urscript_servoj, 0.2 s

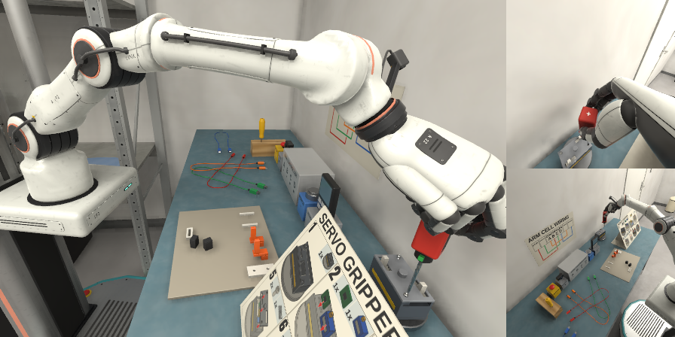R joints 18 51 44 -4 44 25, 944 -219 290, 40 36 -84, 67 -74 0, 36, tips 21 38 177, 34 94 177, 8 95 178, -14 61 79, -31 59 72. Torso joints 573. Base. Camera 661 -580 518, -7 90 -44, 99 9 4
servoj([0.3192, 0.8907, 0.7634, -0.0743, 0.7641, 0.4432])
rq_move(188)
set_thumb([0.021, 0.038, 0.177])
set_index([0.034, 0.094, 0.177])
set_middle([0.008, 0.095, 0.178])
set_ring([-0.014, 0.061, 0.079])
set_little([-0.031, 0.059, 0.072])
set_torso([0.573])
set_base([0.000, 0.000, 0.0000])

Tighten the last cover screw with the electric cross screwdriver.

servoj([0.3197, 0.8894, 0.7634, -0.0739, 0.7650, 0.4423])
rq_move(215)
set_thumb([0.022, 0.065, 0.169])
set_index([0.032, 0.083, 0.174])
set_middle([0.007, 0.081, 0.173])
set_ring([-0.014, 0.062, 0.079])
set_little([-0.030, 0.059, 0.072])
set_base([0.000, 0.000, 0.0001])
